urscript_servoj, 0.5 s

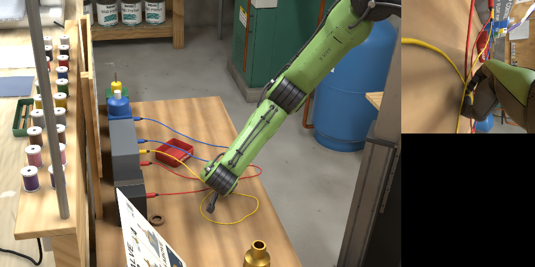R joints -6 30 57 -101 85, 110 -486 3, -67 24 -70, -36 -93 2, 5, tips 17 30 107, 19 56 109, 7 44 74, -10 40 66. Torso joints 857. Base. Camera 1244 -41 949, -77 -36 -53, -44 90 2
servoj([-0.1100, 0.5312, 0.9914, -1.7573, 1.4764])
rq_move(242)
set_thumb([0.017, 0.030, 0.107])
set_index([0.019, 0.056, 0.109])
set_middle([0.007, 0.044, 0.074])
set_ring([-0.010, 0.040, 0.066])
set_torso([0.857])
set_base([0.000, 0.000, 0.0000])

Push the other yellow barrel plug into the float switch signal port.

servoj([-0.1068, 0.5261, 0.9820, -1.7489, 1.4718])
rq_move(255)
set_thumb([0.018, 0.041, 0.102])
set_index([0.021, 0.046, 0.103])
set_middle([0.007, 0.044, 0.069])
set_ring([-0.010, 0.040, 0.060])
